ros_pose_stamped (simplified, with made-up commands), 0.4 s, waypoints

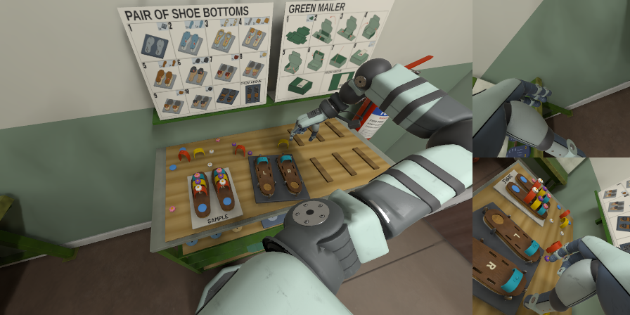R 278 -516 1059, 0 0 -100, 70 72 0, 39, tips 12 4 105, 12 74 105, 5 36 62, -8 34 55. L 448 357 1105, 0 0 -100, -100 0 0, 81, tips 13 10 103, 18 -89 104, 3 -89 105, -11 -90 102. Base. Head -41 49. Camera 111 -52 1453, 49 -43 -76, -66 -75 0
right_pose: {position: {x: 0.2777, y: -0.5158, z: 1.0588}, orientation: {x: 0.376, y: 0.926, z: 0.000, w: 0.002}}
right_gripper: {position: 0.0386}
right_thumb: {thumb_x: 0.0122, thumb_y: 0.0040, thumb_z: 0.1046}
right_index: {index_x: 0.0122, index_y: 0.0742, index_z: 0.1053}
right_middle: {middle_x: 0.0054, middle_y: 0.0361, middle_z: 0.0619}
right_ring: {ring_x: -0.0082, ring_y: 0.0338, ring_z: 0.0553}
left_pose: {position: {x: 0.4479, y: 0.3570, z: 1.1054}, orientation: {x: 0.707, y: -0.707, z: 0.000, w: 0.001}}
left_gripper: {position: 0.0806}
left_thumb: {thumb_x: 0.0126, thumb_y: 0.0103, thumb_z: 0.1033}
left_index: {index_x: 0.0178, index_y: -0.0890, index_z: 0.1043}
left_middle: {middle_x: 0.0034, middle_y: -0.0895, middle_z: 0.1053}
left_ring: {ring_x: -0.0106, ring_y: -0.0901, ring_z: 0.1021}
base: {forward: 0.0000, left: 0.0000, turn_left: 0.000}
head: {pan: -0.719, tilt: 0.859}

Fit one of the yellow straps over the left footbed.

right_pose: {position: {x: 0.3554, y: -0.5798, z: 0.9762}, orientation: {x: 0.442, y: 0.897, z: 0.002, w: 0.004}}
right_gripper: {position: 0.0390}
right_thumb: {thumb_x: 0.0124, thumb_y: 0.0036, thumb_z: 0.1046}
right_index: {index_x: 0.0123, index_y: 0.0744, index_z: 0.1053}
right_middle: {middle_x: 0.0055, middle_y: 0.0362, middle_z: 0.0620}
right_ring: {ring_x: -0.0082, ring_y: 0.0341, ring_z: 0.0551}
left_pose: {position: {x: 0.4488, y: 0.3556, z: 1.1060}, orientation: {x: 0.707, y: -0.707, z: -0.001, w: 0.001}}
